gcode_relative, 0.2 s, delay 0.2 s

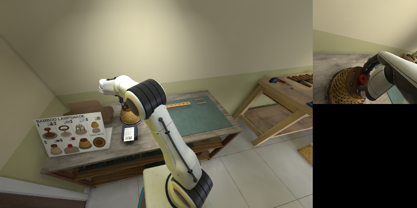R 689 252 195, -1 0 -100, 71 -70 -1, 56, tips 22 27 177, 33 105 178, 9 105 178, -14 57 90, -31 56 80. Base. Camera 22 142 822, 69 -14 -71, -19 -98 0

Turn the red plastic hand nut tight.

G91 G1 X-0.5 Y0.1 Z-0.2 A0.0 B0.1 C16.8 S55.2
M100 (ring) 0.0 0.0 1.0
M100 (little) -0.1 -0.3 1.0
